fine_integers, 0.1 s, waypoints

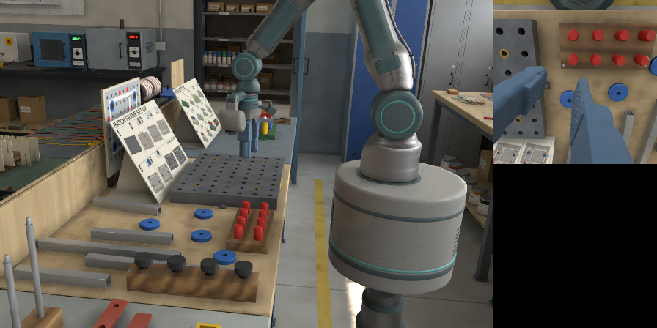R 418 94 214, -1 -1 -100, -3 100 -1, 34. Base. Camera -126 1266 598, 40 -86 -31, -90 -43 2
41816,9450,21370,410,-31323,190,3384,0,0,0

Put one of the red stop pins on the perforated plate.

42100,10266,17935,11,-31400,-6,3385,28,-57,0
